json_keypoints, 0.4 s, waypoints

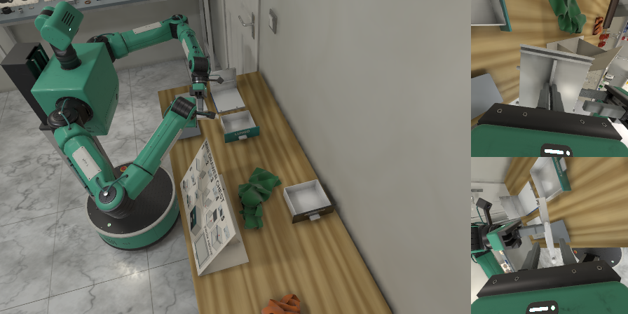R 530 -135 262, 2 65 -76, -1 -76 -65, 40. L 548 -65 210, -2 -74 -67, -2 -67 74, 4. Base. Camera 719 -1082 1148, -2 63 -78, 100 -2 -4
{"right": {"points": [527.6, -212.9, 353.2, 530.4, -111.9, 281.9, 529.8, -157.3, 242.8]}, "left": {"points": [550.2, 23.9, 290.6, 548.2, -72.8, 218.6, 548.6, -56.5, 200.8]}, "base": [0.0, 0.0, 0.000]}

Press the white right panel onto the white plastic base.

{"right": {"points": [528.9, -213.6, 351.2, 531.8, -112.5, 280.0, 531.2, -157.8, 240.8]}, "left": {"points": [550.5, 5.5, 315.5, 548.5, -91.3, 243.9, 548.8, -78.0, 228.7]}}
